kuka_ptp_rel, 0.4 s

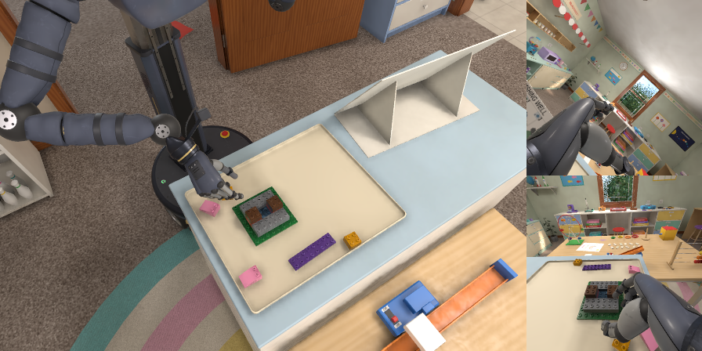R joints 17 55 -51 115 4 -47 113, 507 -203 890, 31 53 -79, 86 -50 0, 29, tips 15 16 124, 15 77 125, 6 44 74, -10 40 66, -21 39 60. L joints 9 25 16 141 49 -54 79, 484 212 1284, 52 -86 -1, -84 -51 -18, 96, tips 15 12 123, 21 -106 124, 4 -106 125, -13 -107 122, -28 -104 102. Torso joints 782. Camera 906 -481 1662, -40 38 -84, 72 70 -3

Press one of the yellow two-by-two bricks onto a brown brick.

R: PTP_REL {A1 -12.19, A2 2.71, A3 3.89, A4 7.12, A5 -12.64, A6 -7.32, A7 12.27}
R: GRIP(29.1)
L: PTP_REL {A1 0.06, A2 0.02, A3 0.02, A4 0.03, A5 0.00, A6 -0.07, A7 0.06}
